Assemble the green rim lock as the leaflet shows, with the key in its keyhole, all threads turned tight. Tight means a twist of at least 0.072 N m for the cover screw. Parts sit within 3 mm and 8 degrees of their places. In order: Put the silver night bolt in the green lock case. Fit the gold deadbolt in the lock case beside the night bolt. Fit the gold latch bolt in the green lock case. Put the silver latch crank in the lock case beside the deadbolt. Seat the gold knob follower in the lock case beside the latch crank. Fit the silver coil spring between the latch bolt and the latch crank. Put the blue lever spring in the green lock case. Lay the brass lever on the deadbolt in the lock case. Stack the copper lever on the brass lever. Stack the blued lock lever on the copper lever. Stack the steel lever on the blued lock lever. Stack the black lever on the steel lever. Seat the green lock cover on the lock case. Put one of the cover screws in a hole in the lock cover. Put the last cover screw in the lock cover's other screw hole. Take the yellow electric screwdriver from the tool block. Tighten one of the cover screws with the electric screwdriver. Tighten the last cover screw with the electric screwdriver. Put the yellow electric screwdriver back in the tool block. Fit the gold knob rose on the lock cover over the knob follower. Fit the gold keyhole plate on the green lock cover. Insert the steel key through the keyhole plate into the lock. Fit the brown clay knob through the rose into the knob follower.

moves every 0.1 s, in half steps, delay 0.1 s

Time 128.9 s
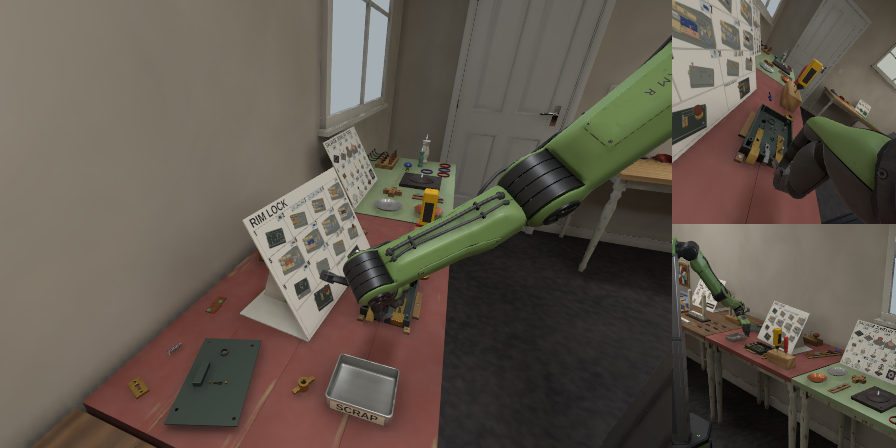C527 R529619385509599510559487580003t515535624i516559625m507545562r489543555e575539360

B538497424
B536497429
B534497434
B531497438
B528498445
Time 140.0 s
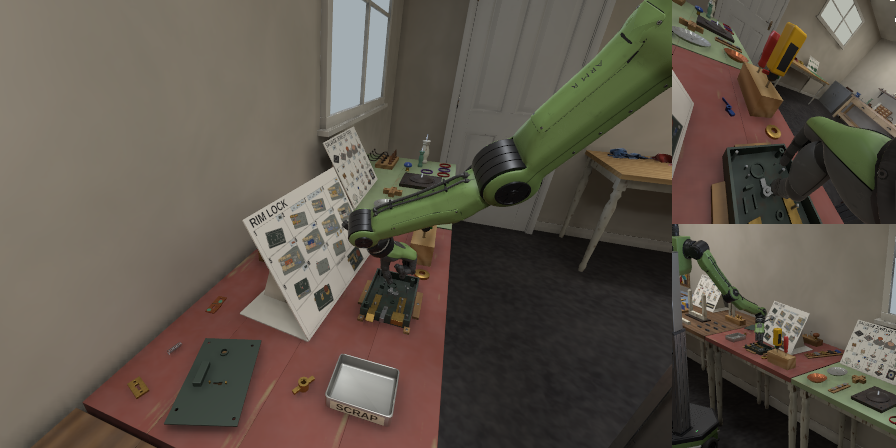C527 R542624416510599507589488544019t515524626i515572627m506543581r490540566e571539376

Rt500469497i506525498m499557538
Ri507516496m502542515
Ri504507498m502523501
Rm501511499
hold
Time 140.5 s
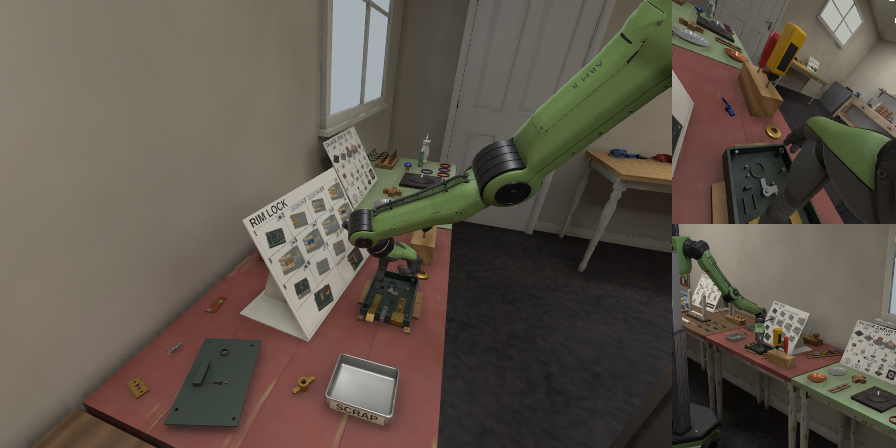C527 R542624416510599507589488545096t515488623i524605624m506603625r490540566e571539376

hold
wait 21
Rt500502501i500499501m500498501
R500496500t500514501i500487501m500490500
R500492500t500516501i500485501m500488500
R502490504500496500500t500512501i500488500m500489500
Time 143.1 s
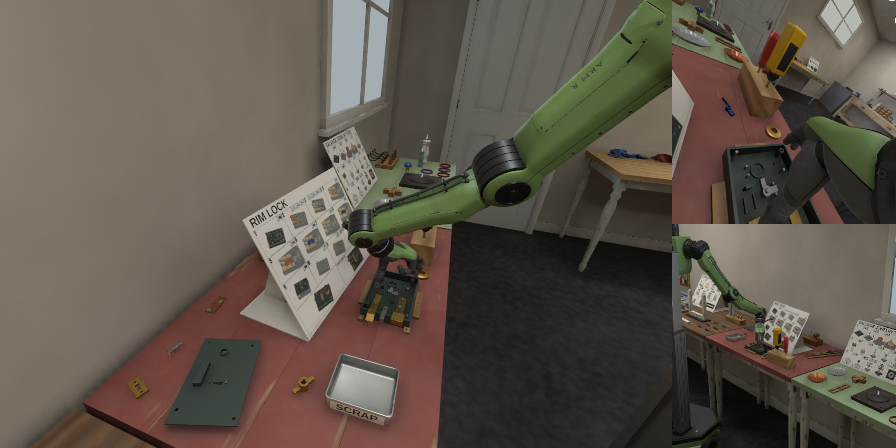C527 R542624416510599508589488545089t515494624i523597626m506600625r490540566e572540376

R507490508500490500500i500490499m500488500
R512492516499480502500i500488500m500488500
R517496523496472502500t500501498i500488500m500488500
R519498527496466502500t500506499i500488500m500488500
R519498527496464502500t500509499i500490500m500488500
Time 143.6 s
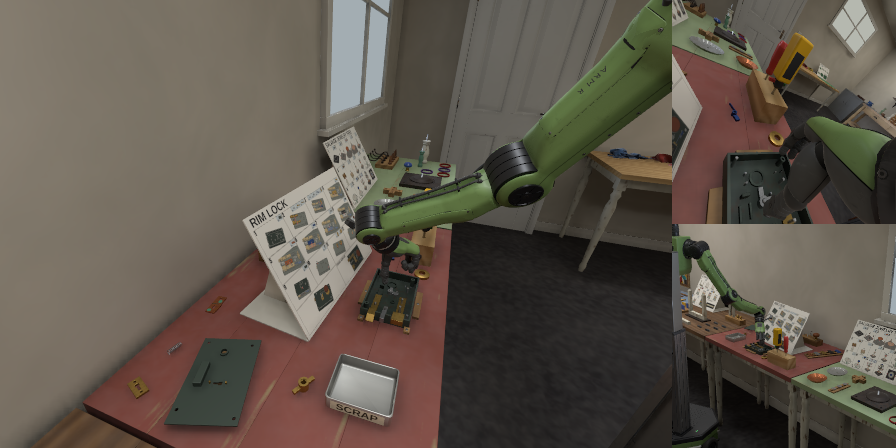C527 R545622420508599508581489558060t515505625i523578625m506581625r490540566e583541380

R520498525496462502500t500510500i500495500m500495500
R520498525496462502500t500511500i500497500m500495500
R520498521496462502500t500511500
R519498523498464503500t500502500i500497500
R519498520498464503500t500502500i500499500
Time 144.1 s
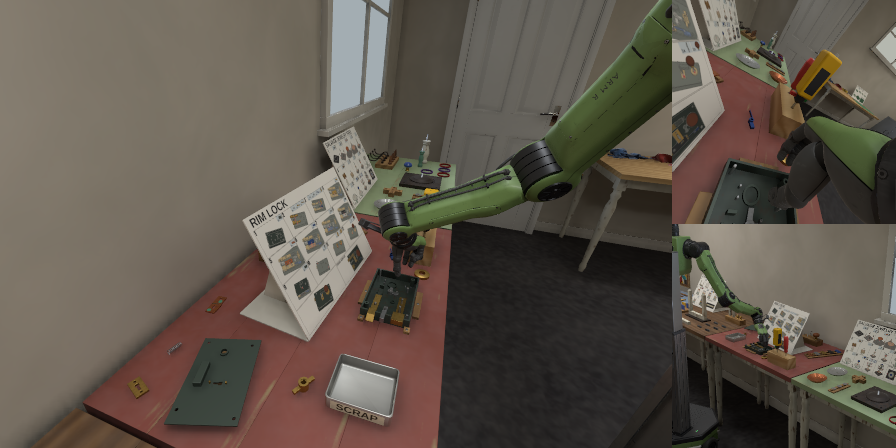C527 R549621426504600506557493582035t515520624i523570625m506571625r490540566e598539387

R518496522499464502500t500502500m500499500
R517496519499464502500t501507499i500498500m500497499r500500499
R517496519499468502500t500502500i500501500m500499500r500500501
R513498514501474503500t500501500m500501500r500500501
R509498512501482503500
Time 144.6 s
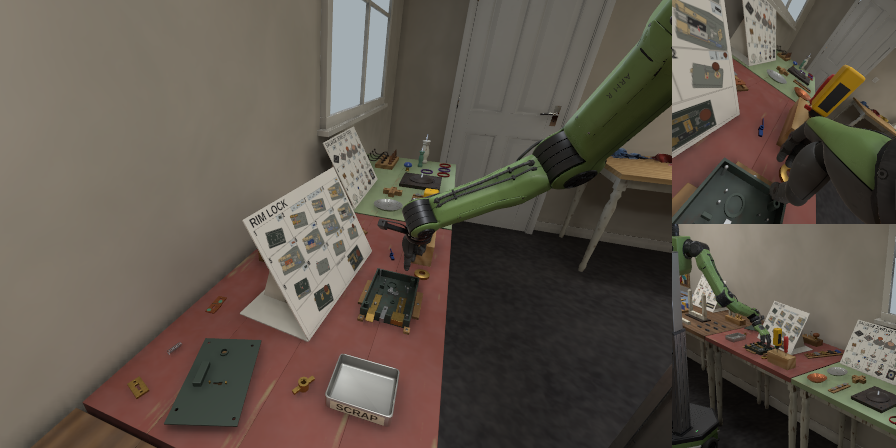C527 R554620432500600506528494596031t515523624i523569625m506569625r490540566e609535393

R503498506501490503500
R502500501r500500499
R498500499500500500500
hold
hold
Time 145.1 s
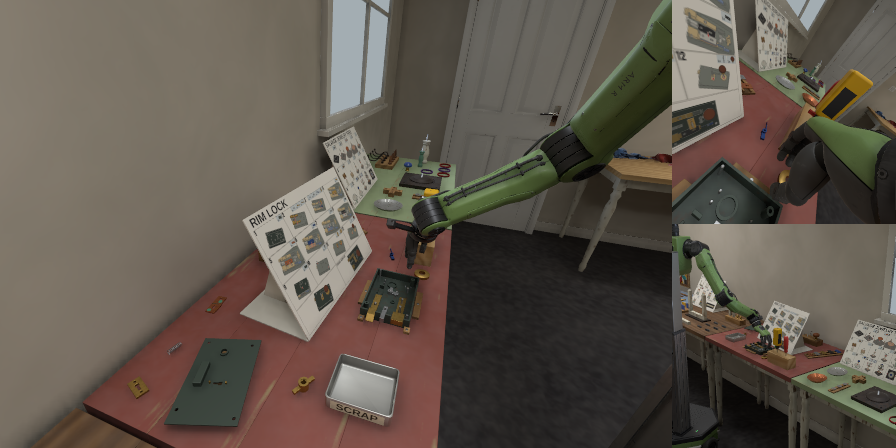C527 R554620433499600506524495597032t515523624i524570625m506570625r490540566e611534394

B500500501
B499500505
B498500515
B497500527
B495500538
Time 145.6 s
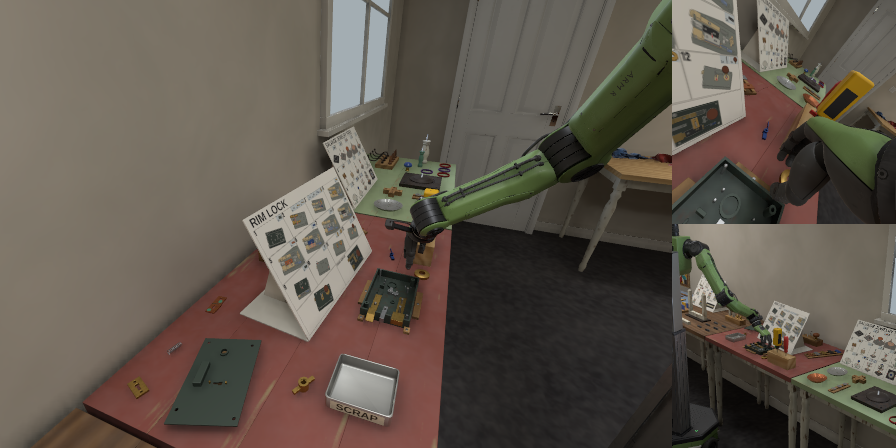C527 R552620431498600506522495597032t515523624i524570625m506570625r490540566e608534393

B494500547
R499498497 B492500556
B491500564
B490499572
R500500500 B490499577
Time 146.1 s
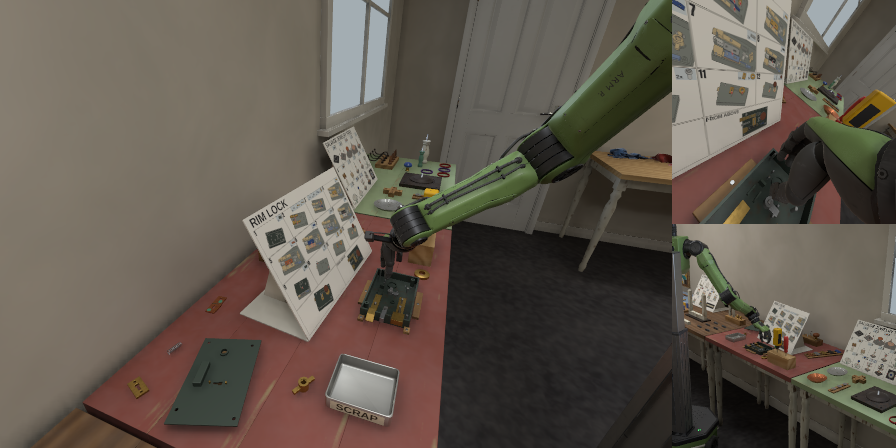C527 R532620416497600505503495600032t515523624i524570625m506570625r490540566e593534389

R498500499 B490499582
B489499584
B489499585
B488499584
B489499582
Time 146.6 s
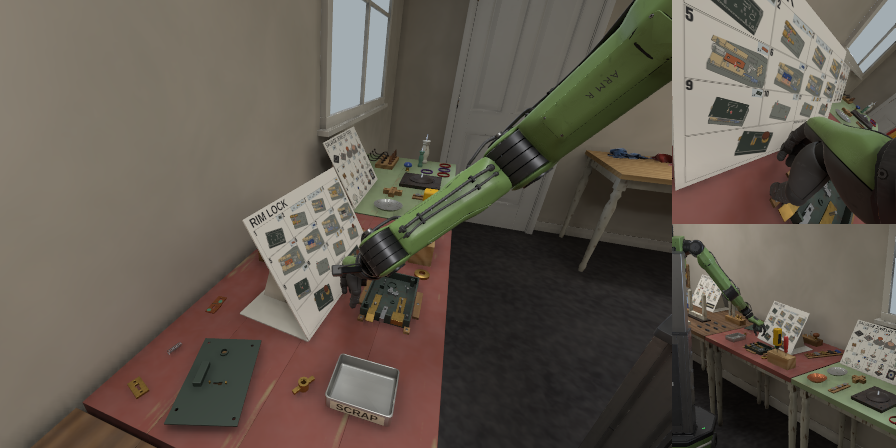C527 R507620385496600504474495596032t515523624i524570625m506570625r490540566e573534378

B489499579
B490499574
B491499568
B492499561
B493499552
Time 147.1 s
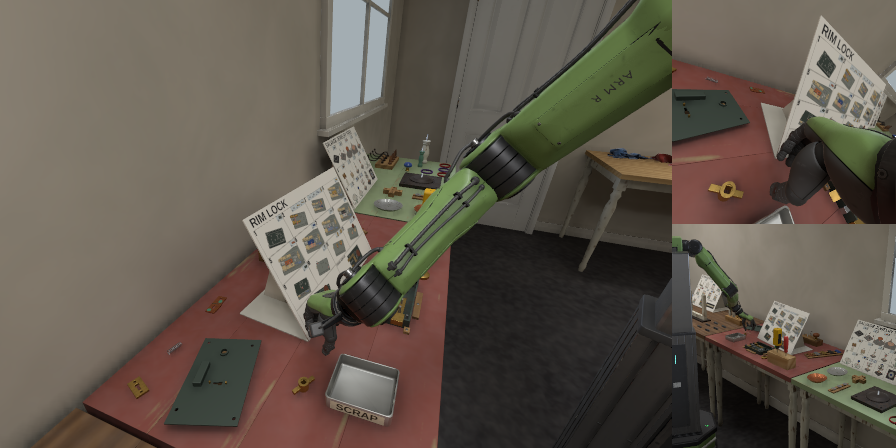C527 R494620353495600503450495586032t515523624i524570625m506570625r490540566e560534364

B495499543
R501500503 B496500532
B497500522
hold
R501500503
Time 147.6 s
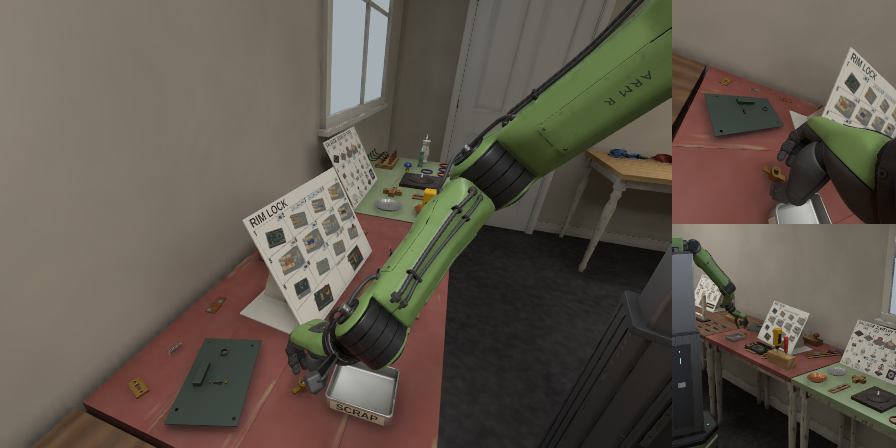C527 R490620337495600503439495579032t515523624i524570625m506570625r490540566e556534358

hold
hold
R501500498
hold
hold
hold
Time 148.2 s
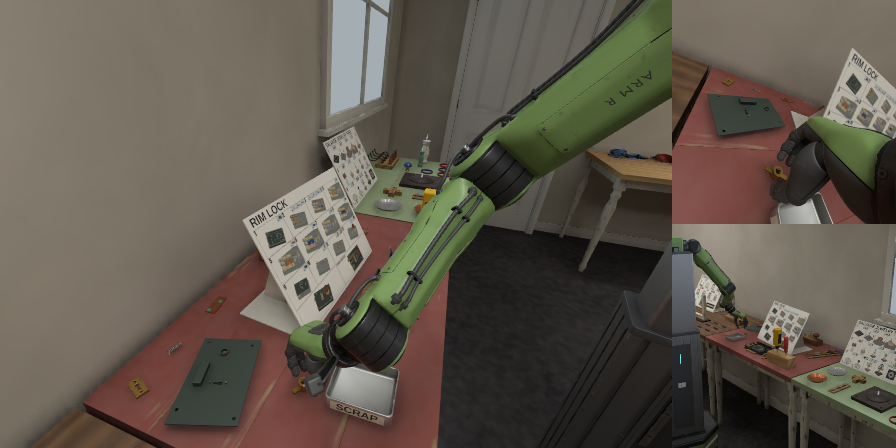C527 R490620338495600503439495579032t515523624i524570625m506570625r490540566e556534358

R498510512497496501500
R492522526497492501500
R490536538496488500500
R489542540494488499500
R494542527498492496500
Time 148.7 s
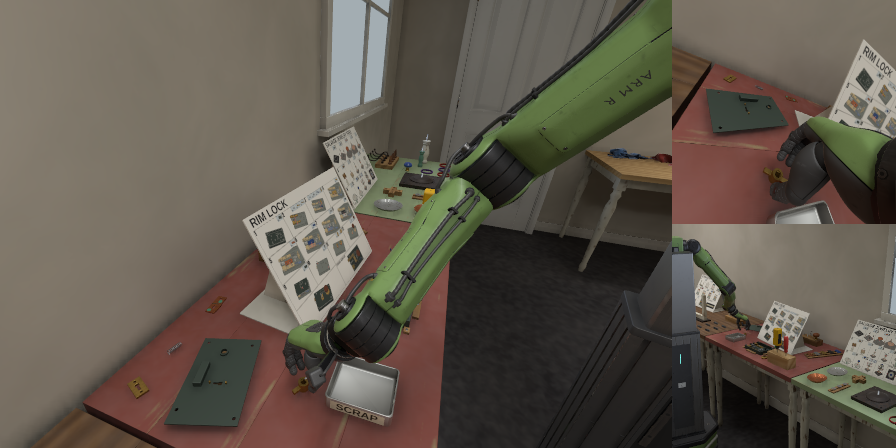C527 R488628345495600499433498574032t515523624i523570625m506570625r490540566e556534358

R497534510501498494500
R498522499
R498512499502500497500
hold
hold
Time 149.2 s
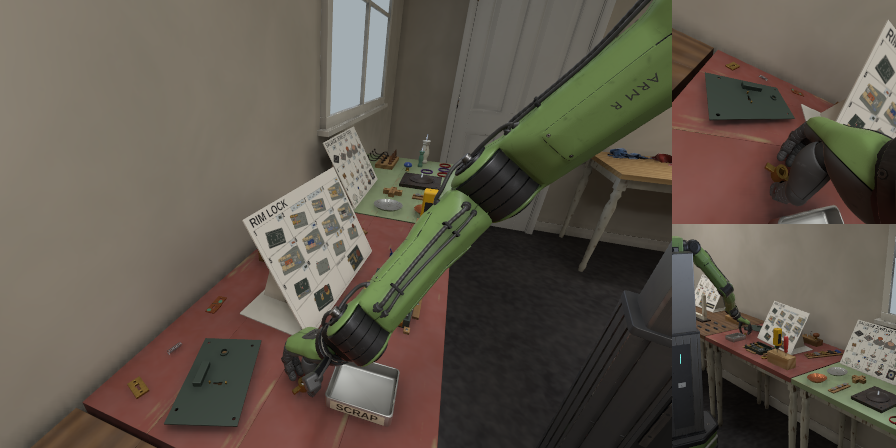C527 R488633345499600500433499574032t515523624i524570625m506570625r490540566e555536353

hold
hold
hold
Rt500505500i500495500m500495500
R500500500
Rt500505500i500495500m500495500
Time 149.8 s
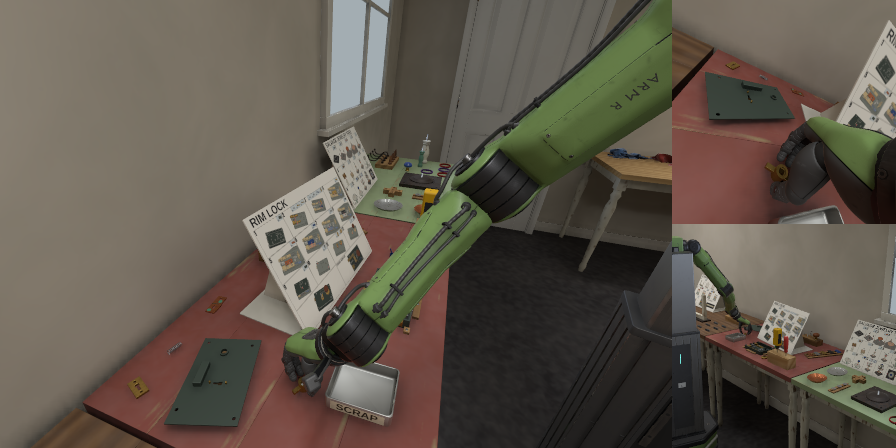C527 R488633345499600500433499574025t515527624i524566625m506567625r490540566e555536353

Rt500504500i500495500m500495500
Rt500504500i500495500m500495500
Rt500504500i500495500m500495500
Rt500504500i500495500m500495500
Rt499500500i500499500m501500500
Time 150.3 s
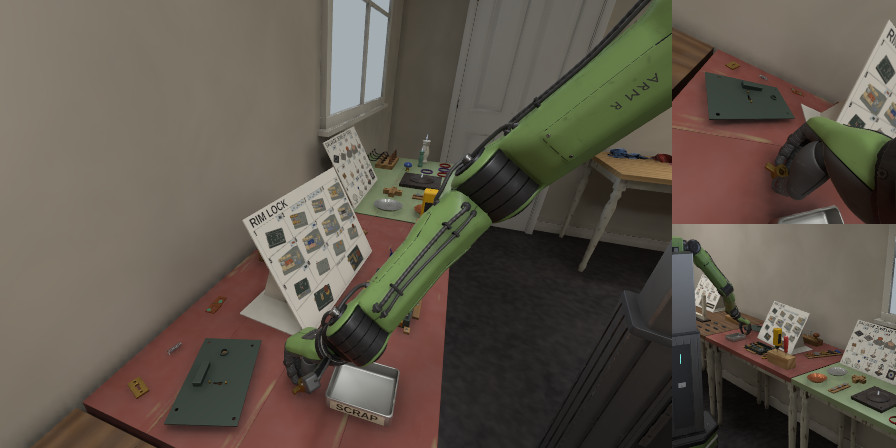C527 R488633345499600500433499574014t515531625i524560626m506560626r490540566e555536353

Rt500505499i500498499m500498499
Rt501511497i499496498m500496498r500500497
Rt501514496i499494498m500494497
Rm500494497r500500497
R500498500t501513496i499493498m500493497r500500497
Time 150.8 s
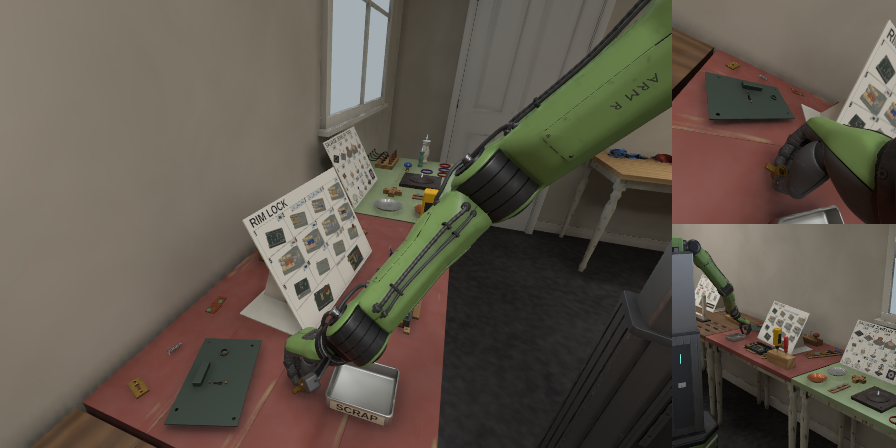C527 R488633345499600500433499574012t515533624i524560625m507560625r490540563e555536353

R500494500
R500486500502500501500r500500497
R501480498501500503500
R502476501502500504500r500501497
R502474501502500504500
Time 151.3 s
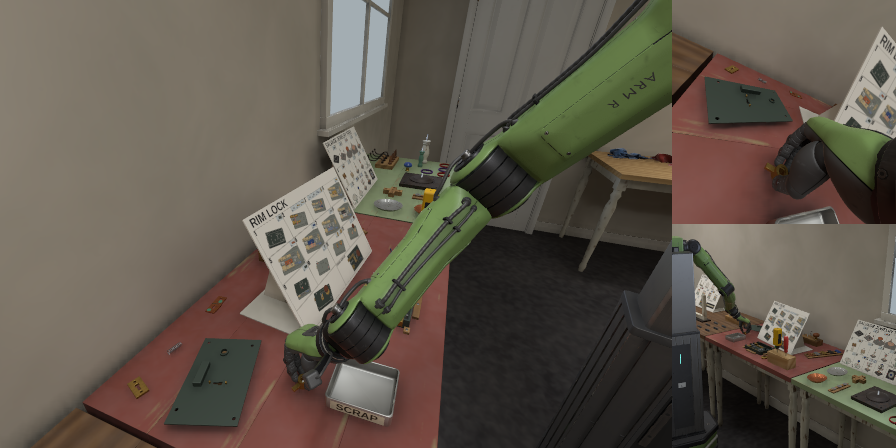C527 R488629345497600501433497574012t515533624i524559625m507560625r490541559e556534356

R500480500
R501490498t502513496r500501498
hold
hold
hold
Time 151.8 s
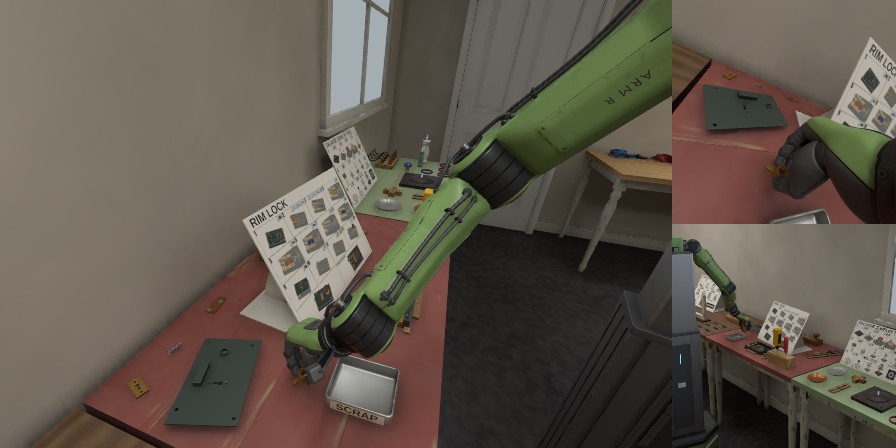C527 R488626345496600502433496574012t516533624i524560625m507560625r490542556e556533358

R502496501499504502500
R503494499499506502500
R505490499498510503500
R508486498496514507500
R511478497496522511500
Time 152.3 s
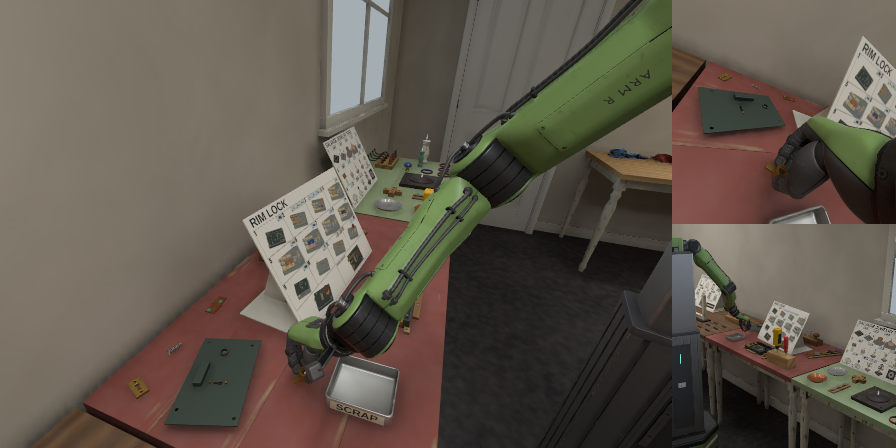C527 R489624345492600500440495580012t516533624i524560625m507560625r490542556e556533360

R514474496495528513500
R516474493495530513500
R517478494495530513500
R513482494496524511500
R509488496497518510500
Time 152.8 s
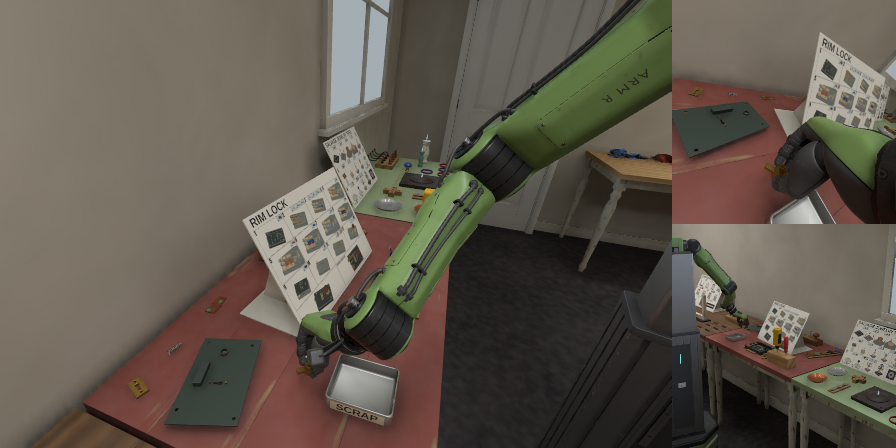C527 R492618344480598499461493592012t516533624i524560625m507560625r490542556e557532362

hold
hold
R501500498500500500500
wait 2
B501500494
B502500483
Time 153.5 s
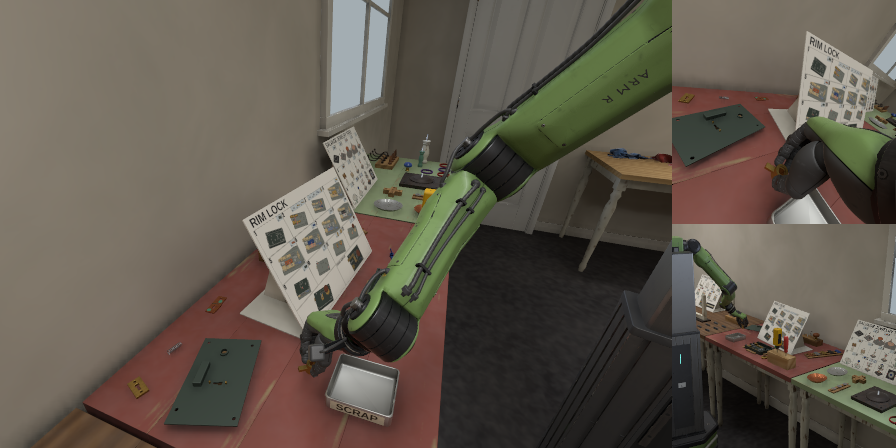C527 R493618344479598499464493593012t516533624i524560625m507560625r490542556e558532362

B503500469
R501500503 B504500457
B506500446
R502500504 B507500436
R502500501500502500500 B508499428
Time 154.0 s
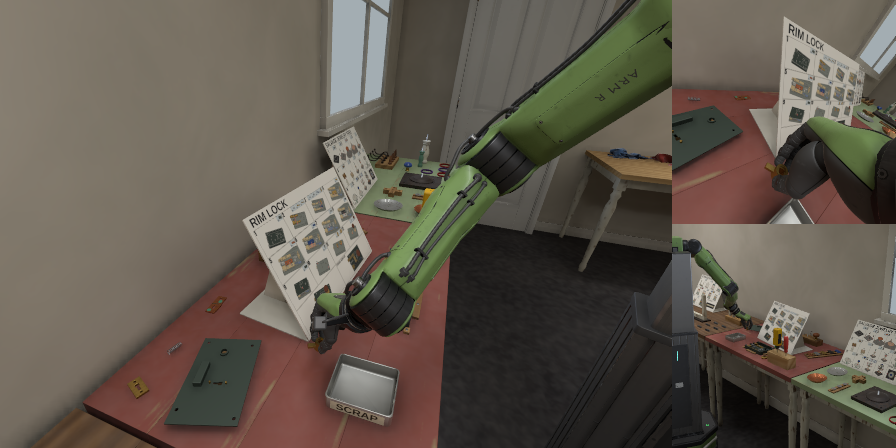C527 R497618361479598502476493597012t516533624i524560625m507560625r490542556e566532372

B508499423
B509499419
B509499418
B509499418
B508499422
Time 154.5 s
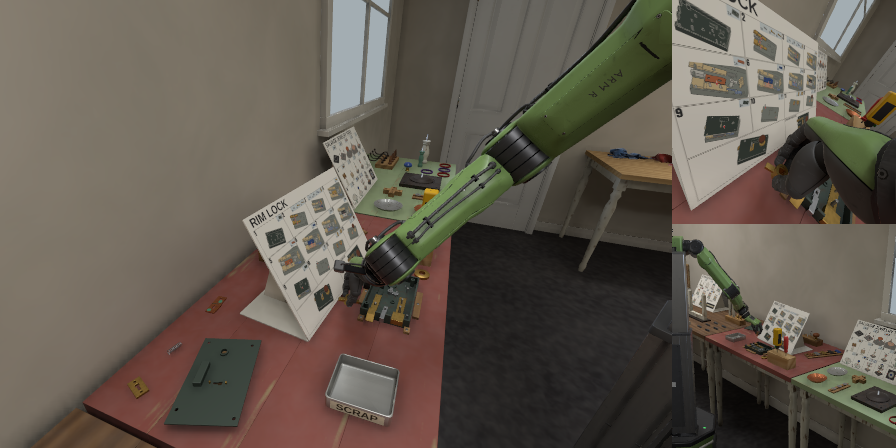C527 R517618398481598509508493599012t516533624i524560625m507560625r490542556e583532386

B508499426
B507499433
B506500442
B505500453
B504500464
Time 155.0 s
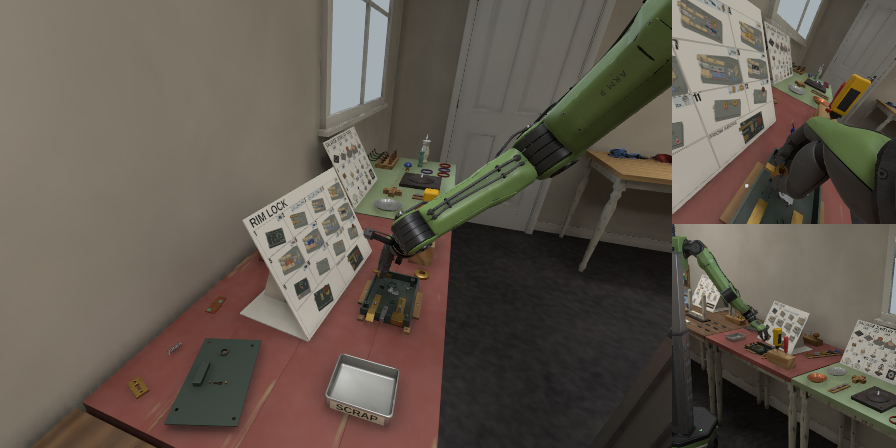C527 R537618418483598512529493596012t516533624i524560625m507560625r490542556e600532393

R498498499 B503500476
B501500489
R497498498
hold
hold
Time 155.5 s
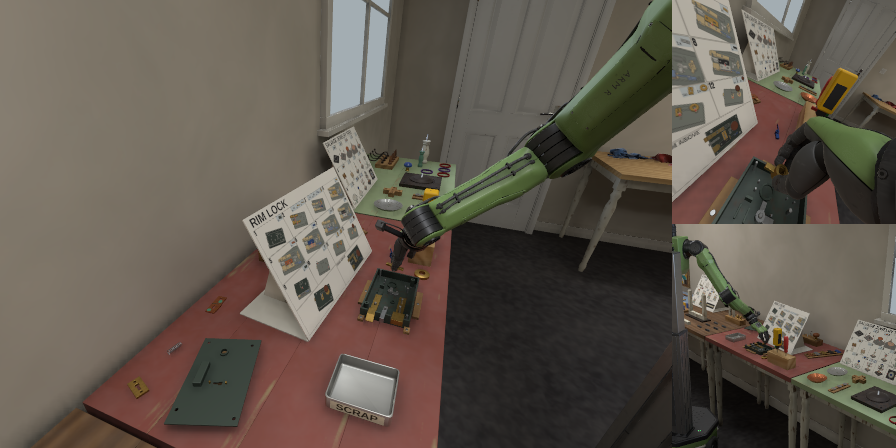C527 R542618423484598513534493594012t516533624i524560625m507560625r490542556e603532394

hold
R500510496497502501500
R500524493495502501500
R499538495493502500500
R498546499491500499500
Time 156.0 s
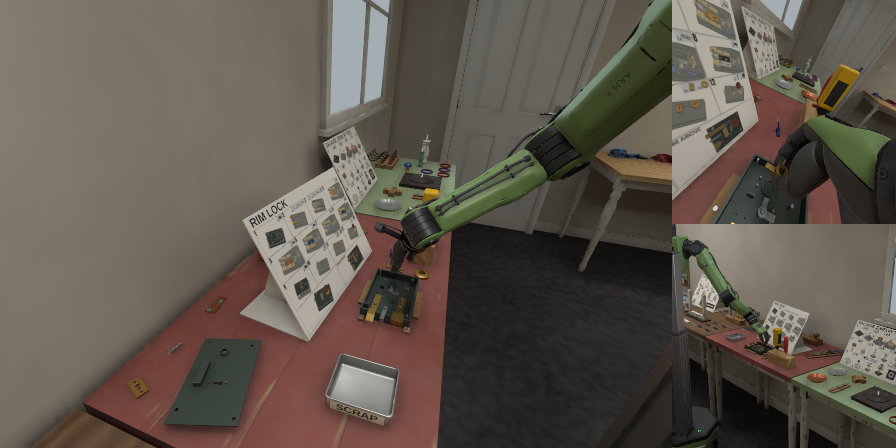C527 R542621422483598511535495594012t516533624i524560625m507560625r490542556e602534392

R500542500
R502530501496500500500
R500518500
R502510501
R502504501500500500500
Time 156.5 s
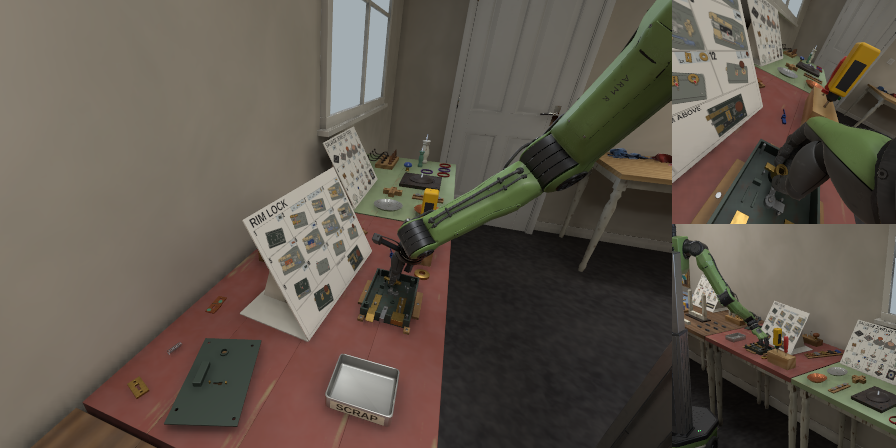C527 R542629422484598507535500594012t516533624i524560625m507560625r490542556e599537388

hold
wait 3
R499500502
R498502503
R500502504
R501504503
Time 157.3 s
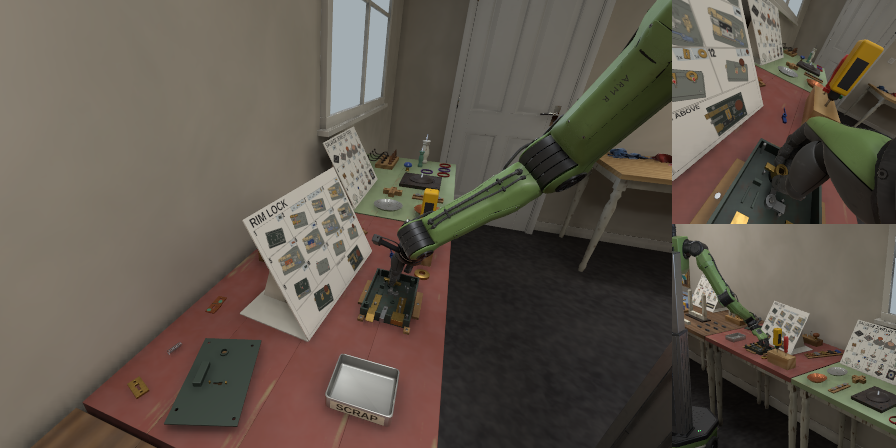C527 R542630423484598506535500594012t516533624i524560625m507560625r490542556e599537388

R503504502
hold
R504502500500500500500t502514496m499494498r500501500
R504502500
R504504500
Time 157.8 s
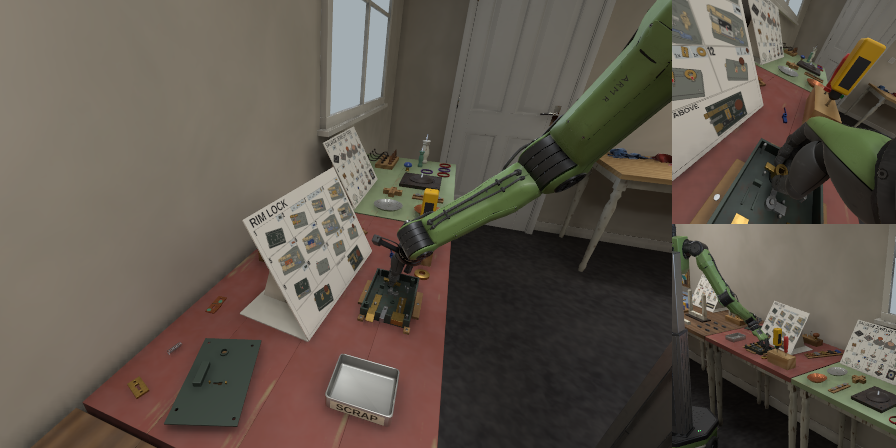C527 R543631423484598506535500594012t517532625i524560625m506559625r490543556e599537388

hold
hold
hold
R500504500
Rm500497499
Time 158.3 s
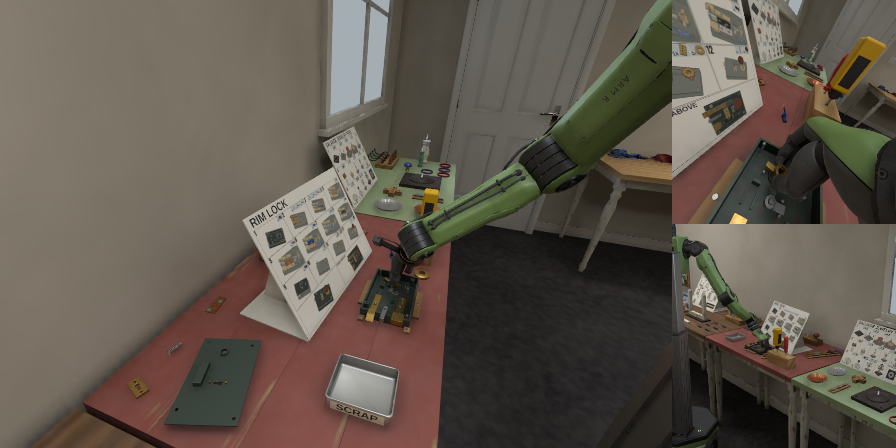C527 R543631423484599506535500594012t517532625i524560625m506558625r490543556e599537388

hold
hold
hold
Rt499514496
hold
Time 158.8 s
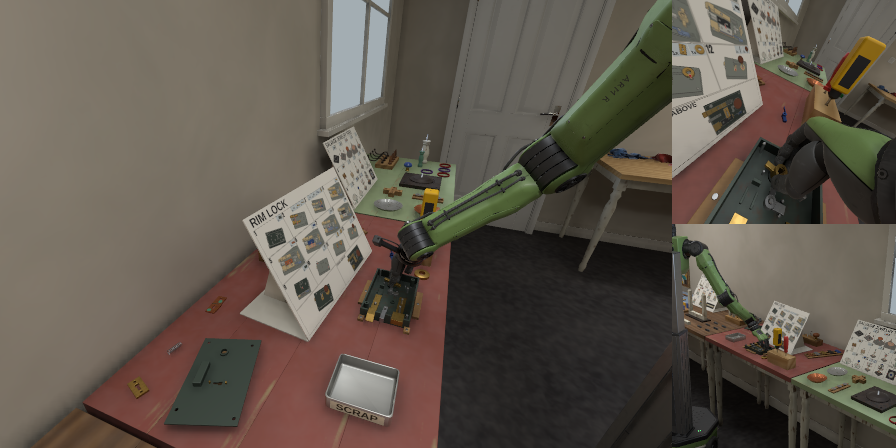C527 R543631423484599506535500594012t517532625i524560625m506558625r490543556e599537388

hold
R500502500500496500500
R500502500497490501500
R499502502497484501500
R499502502497480501500
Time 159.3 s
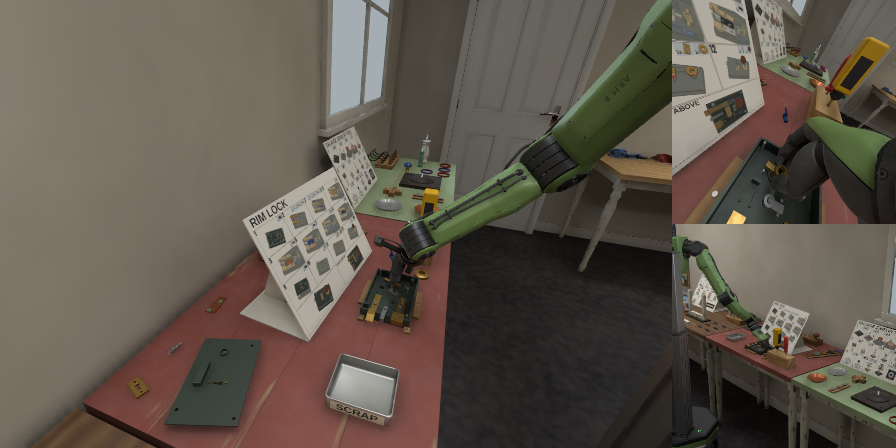C527 R543631423484599504530501595012t517532625i524560625m506558625r490543556e600537388

R499502502497484501500
R497504501498490499500
hold
R497506501
hold
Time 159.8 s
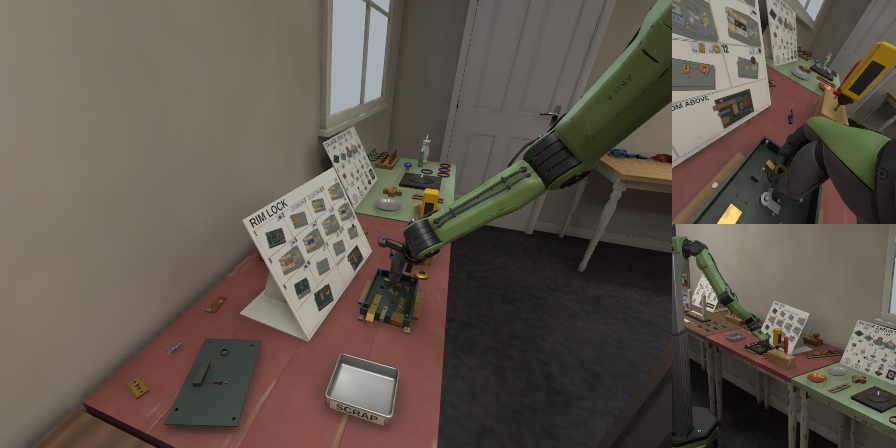C527 R543631423485599502523501597011t517532625i524560625m506557625r490543556e601536389

Rt499514495m500499499
hold
hold
R499500502500500500500
hold
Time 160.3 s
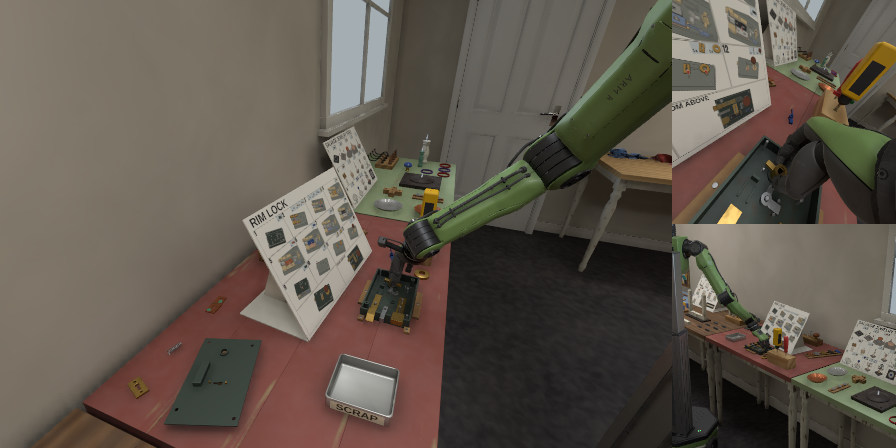C527 R543631423485599503523501597011t516532624i524560625m506557625r490543556e601536389

hold
hold
R500500500500500500500
hold
hold
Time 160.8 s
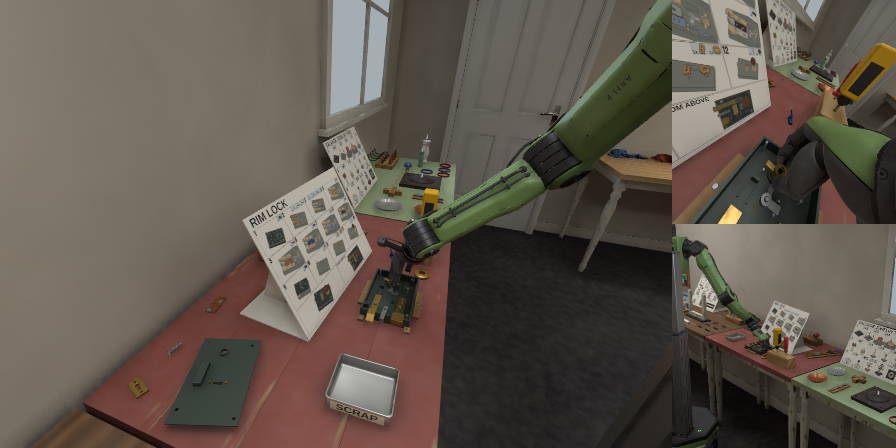C527 R543630423485599503523501597011t515533624i524560626m506558625r490543556e601536390

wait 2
Rt500507498i499496499m500499500
Rt501500500i500499500m499500500
Rt500499500i500502500m500502500
Rt500498500i500503500m500503500
Rt500497499i500504499m500505500
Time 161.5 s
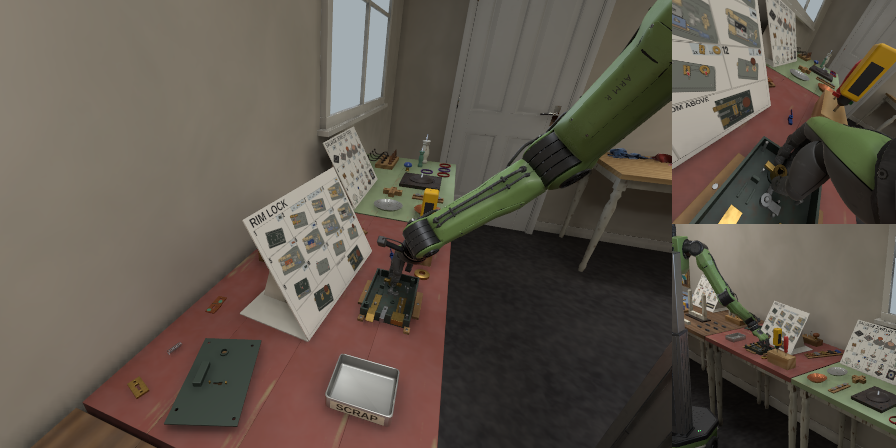C527 R543630423485599503523501597014t516530625i524561626m506557624r490543556e601536390

Rt500497500i500503500m500506501
Rt500498500m500507501
Rt499500500m500507502
Rt500501500m500508502
R501502503499498502500m501508503
